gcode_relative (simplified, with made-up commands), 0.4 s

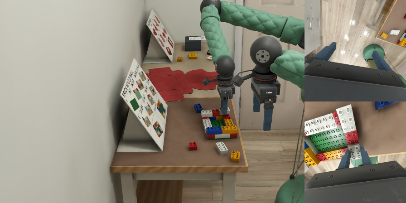R 574 49 56, 0 0 -100, 1 -100 0, 30. L 562 612 311, 0 0 -100, 0 -100 0, 110. Camera 870 1673 894, 2 -90 -43, -100 1 -6

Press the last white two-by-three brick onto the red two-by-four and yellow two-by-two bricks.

T1 G91 G1 X-0.6 Y-0.5 Z-17.6 A0.0 B0.0 C0.0 S21.0
T2 G91 G1 X-0.4 Y-0.1 Z0.3
